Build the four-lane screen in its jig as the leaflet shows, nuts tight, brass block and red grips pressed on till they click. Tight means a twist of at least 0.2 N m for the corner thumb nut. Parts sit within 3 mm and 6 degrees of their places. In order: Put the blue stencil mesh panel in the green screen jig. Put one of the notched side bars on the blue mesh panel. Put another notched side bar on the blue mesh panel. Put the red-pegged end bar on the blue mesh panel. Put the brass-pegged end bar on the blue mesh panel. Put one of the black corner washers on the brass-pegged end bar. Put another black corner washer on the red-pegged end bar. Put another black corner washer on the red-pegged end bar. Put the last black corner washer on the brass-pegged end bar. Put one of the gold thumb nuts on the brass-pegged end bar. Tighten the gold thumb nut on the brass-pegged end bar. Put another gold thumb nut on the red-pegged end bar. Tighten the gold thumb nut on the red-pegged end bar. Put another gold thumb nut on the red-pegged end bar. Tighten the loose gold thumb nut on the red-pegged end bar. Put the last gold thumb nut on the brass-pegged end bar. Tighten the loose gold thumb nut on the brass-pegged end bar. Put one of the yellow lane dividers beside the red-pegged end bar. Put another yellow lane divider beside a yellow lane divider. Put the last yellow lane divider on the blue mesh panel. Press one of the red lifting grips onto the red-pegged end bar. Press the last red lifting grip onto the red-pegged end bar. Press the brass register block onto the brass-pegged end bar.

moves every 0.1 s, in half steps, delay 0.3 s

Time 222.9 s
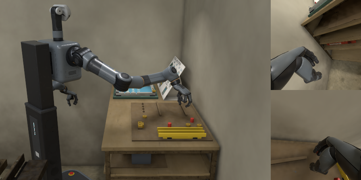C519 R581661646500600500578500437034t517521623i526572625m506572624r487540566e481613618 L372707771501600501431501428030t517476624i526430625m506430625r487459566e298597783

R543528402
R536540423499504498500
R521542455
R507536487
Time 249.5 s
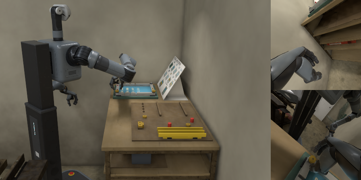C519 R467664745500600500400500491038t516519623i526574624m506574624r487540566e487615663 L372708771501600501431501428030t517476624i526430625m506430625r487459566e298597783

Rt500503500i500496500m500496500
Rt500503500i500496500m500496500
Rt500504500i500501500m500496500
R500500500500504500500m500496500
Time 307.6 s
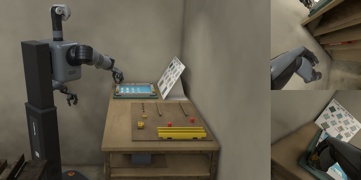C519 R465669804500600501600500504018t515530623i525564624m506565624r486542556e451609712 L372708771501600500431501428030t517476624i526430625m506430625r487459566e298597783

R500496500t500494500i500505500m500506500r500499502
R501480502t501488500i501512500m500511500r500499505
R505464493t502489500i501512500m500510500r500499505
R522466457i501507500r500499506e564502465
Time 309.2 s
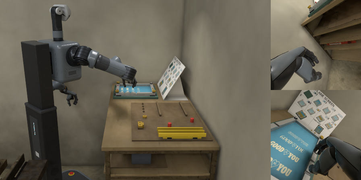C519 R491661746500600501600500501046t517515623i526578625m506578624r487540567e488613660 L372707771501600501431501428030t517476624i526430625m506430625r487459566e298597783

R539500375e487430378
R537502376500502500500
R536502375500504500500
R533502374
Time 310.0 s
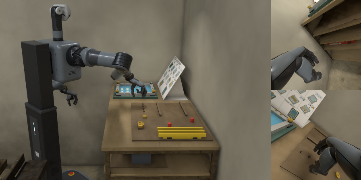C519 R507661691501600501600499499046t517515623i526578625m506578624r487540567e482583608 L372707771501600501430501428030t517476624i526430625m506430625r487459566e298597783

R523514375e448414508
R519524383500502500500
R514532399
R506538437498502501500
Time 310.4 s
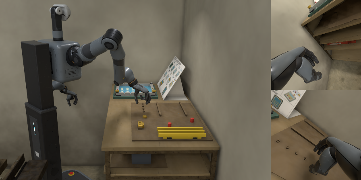C519 R512663663501600500600499498046t517515623i526578625m506578624r487540567e468553603 L372707771501600501431501428030t517476624i526430625m506430625r487459566e298597783

R502536473
R501522494
hold
hold
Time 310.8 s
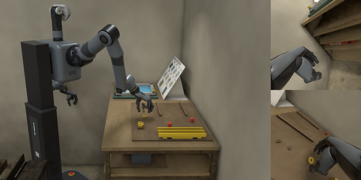C519 R515670645500600500600500497046t517515623i526578625m506578624r487540567e464547603 L372707771501600501431501428030t517476624i526430625m506430625r487459566e298597783

hold
hold
hold
R503506500t500505500i500495500m500495500
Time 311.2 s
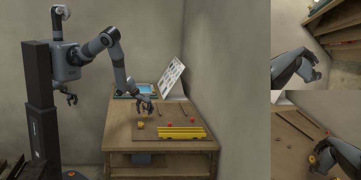C519 R515672645500600500600500496046t517515623i526578625m506578624r487540567e465549603 L372707771501600501431501428030t517476624i526430625m506430625r487459566e298597783

R503510500
R501518502t500505500i500495500m500495500
R501524502t500504500i500495500m500495500
R500522500502500499500t500504500i500496500m500495500
R500514500i500496500m500495500
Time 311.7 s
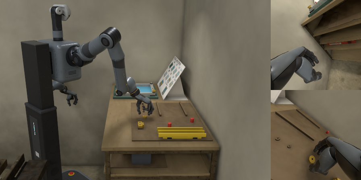C519 R515673645500600500600500496040t517518623i526575625m506574624r487540567e466551602 L372707771501600501431501428030t517476624i526430625m506430625r487459566e298597783

R500506500t500504500i500495500m500495500
R500502500t500504500m500495500
Rt500504500i500495500m500495500
Rt500504500i500495500m500495500
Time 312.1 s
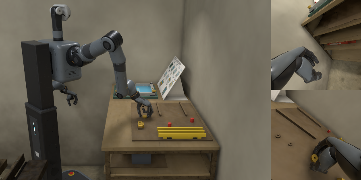C519 R515677645501600500600499497030t517523623i526570625m506568624r487540567e468555602 L372707771501600501431501428030t517476624i526430625m506430625r487459566e298597783

Rt500504500i500495500m500499500
Rt500501500i500499500m500499500
Rt501506498i500498499m500497498r500500499
Rt501511497i500496498m500494497r500500497
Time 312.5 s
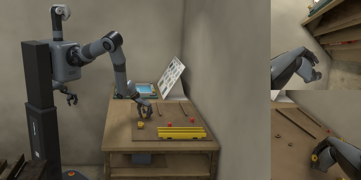C519 R515678645501600500600499496021t517526624i525564625m506563625r487540567e468555601 L372707771501600501431501428030t517476624i526430625m506430625r487459566e298597783

Rt501514496i500494498m500493497
Rt501512497m500494498r500500497
R500498500t501512497r500500497
R500484500r500500497
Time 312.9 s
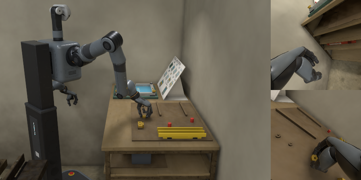C519 R515678645501600501600499496019t517527623i525564624m506563624r487540565e468555601 L372707771501600501431501428030t517476624i526430625m506430625r487459566e298597783

R500470500r500500497
R498466501
R498468501r500501497
R500480500
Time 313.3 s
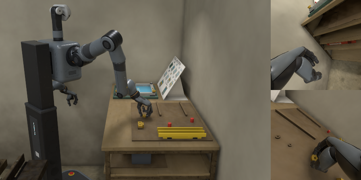C519 R515674645501600500600499496019t517528623i525564624m506563624r487540561e467552602 L372707771501600501431501428030t517476624i526430625m506430625r487459566e298597783

hold
Rr500501499
hold
B500500501
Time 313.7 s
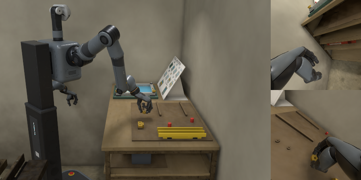C519 R515670645501600500600499496019t517528623i525564624m506563624r487541558e464548603 L372707771501600501431501428030t517476624i526430625m506430625r487459566e298597783

Ri500494498r500501499 B500500508
B500500520
B500500536
R500498503 B500500550
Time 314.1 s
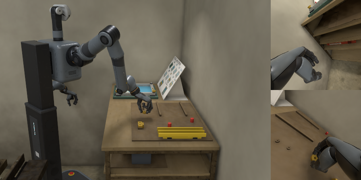C519 R515670645501600501600499497019t517528623i525564624m506563624r487542557e464548603 L372707771501600501431501428030t517476624i526430625m506430625r487459566e298597783

L497500500 B500500560
R498498504 B500500567
B500500571
B500500573
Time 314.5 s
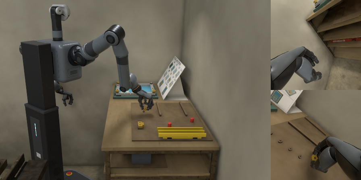C519 R518670667500600501599499511019t517528623i525563624m506562624r486543557e473548617 L358707771501600501441501419030t517476624i526430625m506430625r487459566e283597772

R500500500 B500500571
B501500567
B501500559
B500500548
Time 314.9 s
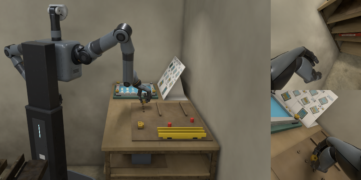C519 R516670695500600501596499529019t517528623i525563624m506562624r486543557e481548635 L339707767501600501458501409030t517476624i526430625m506430625r487459566e268597756

R500500497 L500500500 B500500534
R502500496 L500500500 B500500520
R502500496
L503500500
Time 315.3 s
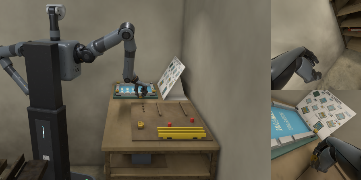C519 R510670720500600501589499545019t517528623i525563624m506562624r486543557e486548657 L324707761501600501474501404030t517476624i526430625m506430625r487459566e254597737

R502500499
hold
hold
R505492516500494500500
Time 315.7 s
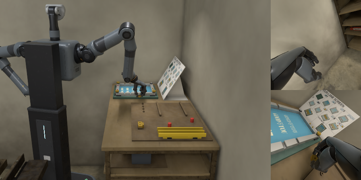C519 R509670723500600501588499547019t517528623i525563624m506562624r486543557e486548661 L322707760500600501476501403030t517476624i526430625m506430625r487459566e252597733

R513484538500488500500
R522472569500478500500
R529464594500468500500
R536464609500462500500
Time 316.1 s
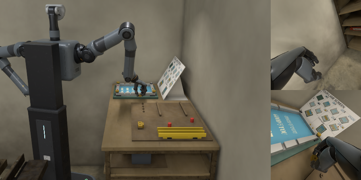C519 R510669725500600501587499550019t517528623i525563624m506562624r486543557e486548661 L322707760500600501476501403030t517476624i526430625m506430625r487459566e252597733

R538470615500458500500
R537478611502456499500
R535484605502458499500
R536488604502458499500
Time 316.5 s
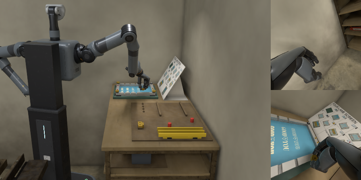C519 R517662746500600500572500569019t517528623i525563624m506562624r486543557e489551662 L322707760500600501476501403030t517476624i526430625m506430625r487459566e252597733

R538492605502458499500
R537494611502458499500
R536496617500456497500
R538500618500458497500
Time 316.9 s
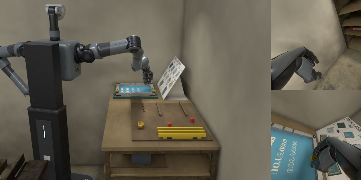C519 R525658769499600501546499589019t517528623i525563624m506562624r486543557e496568667 L322707760500600501476501403030t517476624i526430625m506430625r487459566e252597733

R534504611499464498500
R525508590499470498500
R514516556500480497500
R507520525500490497500
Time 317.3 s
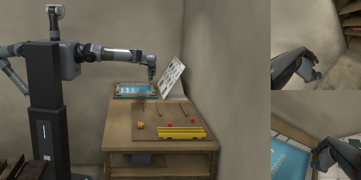C519 R534658794499600501517499598019t517528623i525563624m506562624r486543557e499590685 L322707760500600501476501403030t517476624i526430625m506430625r487459566e252597733

R505510506
hold
hold
hold
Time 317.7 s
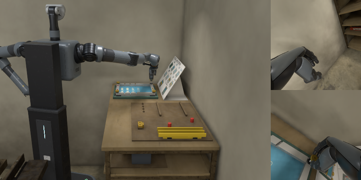C519 R537662805499600501504500600019t517528623i525563624m506562624r486543557e493599705 L322708760500600501476501403030t517476624i526430625m506430625r487459566e252597733

hold
R500504500
R500508500
R500510500
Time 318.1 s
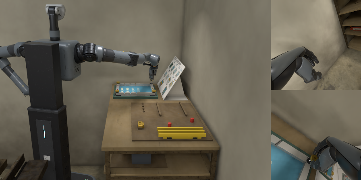C519 R537662805499600501505499600019t517528623i525563624m506562624r486543557e493599705 L322708760500600501476501403030t517476624i526430625m506430625r487459566e252597733

R500508500
R500504500
hold
R500500500
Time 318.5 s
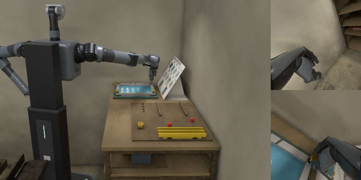C519 R537663805499600501505499600019t517528623i525563624m506562624r486543557e493600705 L322707760500600501476501403030t517476624i526430625m506430625r487459566e252597733

hold
Rt500512497m500494498
R500502500
R500506500
R500508500
R500510500
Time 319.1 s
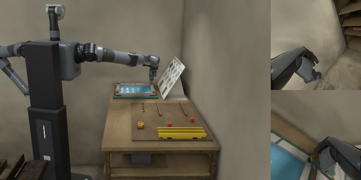C519 R537664805499600501505499600019t517528623i525563624m506562624r486543557e493600706 L322707760500600501476501403030t517476624i526430625m506430625r487459566e252597733

R500512500
R500510500
R500506500
R502502499
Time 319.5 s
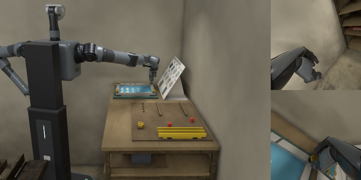C519 R537666805499600501505499600019t516528623i525563624m506563625r486543557e492601706 L322707760500600501476501403030t517476624i526430625m506430625r487459566e252597733

hold
hold
R502502499499526498500
R502504499499554498500
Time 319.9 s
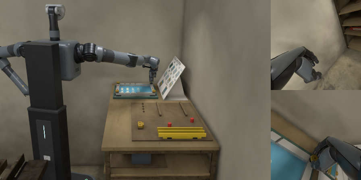C519 R537667805499600501505499600019t516528623i525563624m506563624r486543557e492602707 L322708760501600501476501403030t517476624i526430625m506430625r487459566e252597733

R502504499500566500500e508508468
R500502500503570500500e498534478
R500502500503576500500e488548492
R500504500500590500500
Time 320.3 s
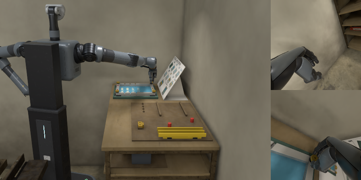C519 R537667805500600500530500595019t516528623i525563624m506563625r486543557e493601703 L322708760501600501476501403030t517476624i526430625m506430625r487459566e252597733

R500502500500592500500
R500502500502558499500
Rt502512497i500495499m500493497
R502502499499504498500
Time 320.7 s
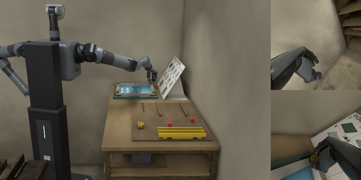C519 R537667805500600501584500554019t516528623i525563624m506563625r486543557e490610704 L322707760500600501476501403030t517476624i526430625m506430625r487459566e252597733

R502502499
hold
Rt501509498i500496499m500495498
Rt500503500i500499500m500499500
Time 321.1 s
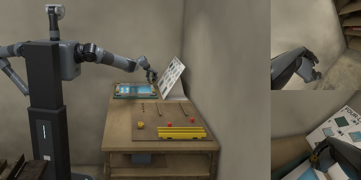C519 R537667805501600501588499547019t516528623i525563624m506562624r486543557e489611705 L322707760500600501476501403030t517476624i526430625m506430625r487459566e252597733

R500500500t500499500i500501500m500501500
Rt500499500i500502500m500501500
Rt500498500i500502500m500502500
Rt500498500i500503500m500502500
Rt500494500i501506500m500508500r500499502
Rt500494500i501507500m500509500r500499505
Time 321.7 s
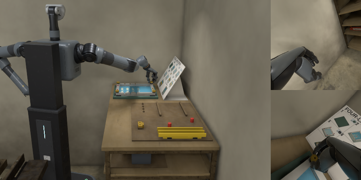C519 R537667805501600501589499546022t516526623i525565624m506564625r486543557e489610706 L322708760500600501476501403030t517476624i526430625m506430625r487459566e252597733

Rt500496500r500498506
Ri500503500r500498506
Rr500499505
Ri500501500
